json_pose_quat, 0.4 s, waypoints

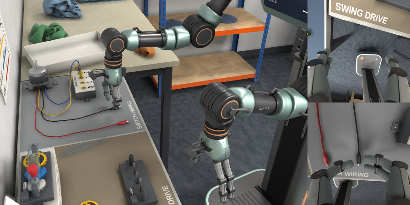R 585 -293 34, 7 -1 -100, -6 -100 1, 21, tips 0 -20 130, 12 18 131, -12 18 131. L 506 189 67, 0 0 -100, 0 -100 0, 126, tips 0 75 145, 12 -74 147, -12 -74 147. Base. Camera 932 681 724, -39 -73 -56, -89 46 1
{"right": {"position": [0.585, -0.293, 0.034], "rotation": [0.006, 0.999, -0.029, 0.033], "gripper": 0.021, "thumb": [0.000, -0.020, 0.130], "index": [0.012, 0.018, 0.131], "middle": [-0.012, 0.018, 0.131]}, "left": {"position": [0.506, 0.189, 0.067], "rotation": [0.000, -1.000, 0.000, 0.001], "gripper": 0.126, "thumb": [0.000, 0.075, 0.145], "index": [0.012, -0.074, 0.147], "middle": [-0.012, -0.074, 0.147]}, "base": [0.000, 0.000, 0.000]}

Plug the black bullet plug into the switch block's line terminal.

{"right": {"position": [0.584, -0.290, 0.026], "rotation": [-0.002, 1.000, -0.030, 0.000], "index": [0.012, 0.019, 0.131], "middle": [-0.012, 0.019, 0.131]}}
